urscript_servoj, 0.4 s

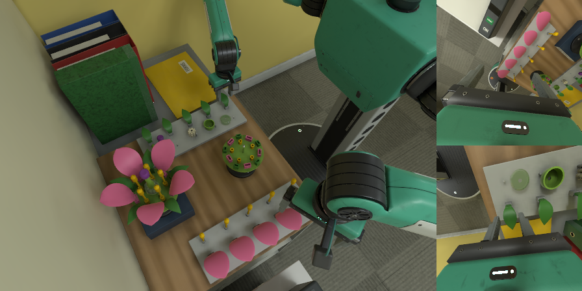R joints 90 59 -106 129 -100 78 -20, 433 -250 875, 0 0 -100, 100 0 0, 42. L joints 121 53 -103 97 -70 99 -112, 575 318 1158, 0 0 -100, 42 -91 0, 110. Torso joints 610. Base. Camera 799 349 1716, -24 -43 -87, -87 50 -1
servoj([1.5764, 1.0374, -1.8493, 2.2513, -1.7493, 1.3536, -0.3423]) # right
rq_move(158) # right
servoj([2.1122, 0.9163, -1.7995, 1.6854, -1.2224, 1.7345, -1.9476]) # left
rq_move(0) # left
set_torso([0.610])
set_base([0.000, 0.000, 0.0000])

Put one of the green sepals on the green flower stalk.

servoj([1.5409, 1.0342, -1.8617, 2.2361, -1.7867, 1.3241, -0.3454]) # right
set_base([0.000, 0.000, -0.0001])
